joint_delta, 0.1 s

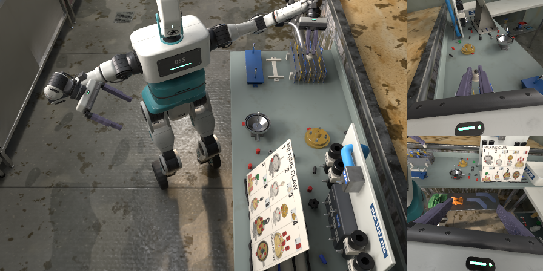R joints -32 75 77 119 -47 88 -22, 330 -308 307, 41 71 -58, 84 -54 -7, 128. L joints -49 58 94 78 -63 104 -62, 256 623 209, 72 -45 -54, -53 -85 0, 17. Torso joints 333. Base. Camera 1321 -346 1327, -58 21 -79, 40 91 -5

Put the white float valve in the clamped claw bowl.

L515503460580515459550492 B500500500
